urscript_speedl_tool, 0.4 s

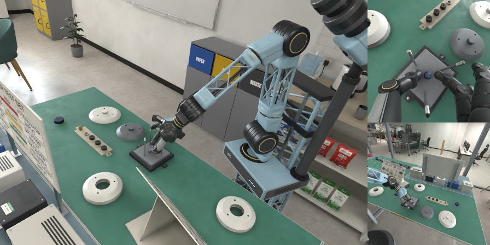R -51 758 880, -54 84 10, 7 -7 100, 26, tips 0 -26 176, 30 107 170, 0 23 178, -30 106 171. Base. Camera 826, 7 57 82, 99 -12 0

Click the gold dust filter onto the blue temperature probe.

speedl(in_tool([0.000, 0.000, 0.000, 0.00, 0.00, 0.00]), a=5)
rq_move(209)
set_thumb([0.000, 0.002, 0.000])
set_index([0.000, 0.023, -0.019])
set_middle([0.000, 0.000, 0.000])
set_ring([0.000, 0.022, -0.019])
set_base([0.000, 0.000, 0.000])
